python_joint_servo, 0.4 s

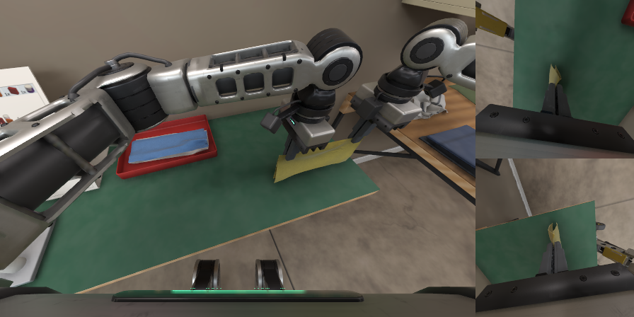R joints 87 66 -83 107 90 -93 -66, 423 -312 110, 2 1 -100, -96 -29 -2, 2. L joints 84 -9 -81 83 81 -100 16, 365 -126 110, 3 1 -100, 96 28 3, 2. Torso joints 345. Base. Head 0 52. Camera 115 -1 411, 62 0 -79, 0 -100 0
right.servo_j([1.526, 1.153, -1.451, 1.869, 1.569, -1.630, -1.146])
right.gripper.move(0.002)
left.servo_j([1.473, -0.150, -1.405, 1.440, 1.422, -1.741, 0.286])
left.gripper.move(0.002)
torso.move(0.345)
base.move(0.000, 0.000, 0.000)
head.move(0.000, 0.907)

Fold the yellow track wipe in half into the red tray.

right.servo_j([1.613, 1.022, -1.421, 1.928, 1.586, -1.641, -0.954])
right.gripper.move(0.000)
left.servo_j([1.643, 0.059, -1.449, 1.665, 1.544, -1.726, 0.318])
left.gripper.move(0.000)
torso.move(0.344)
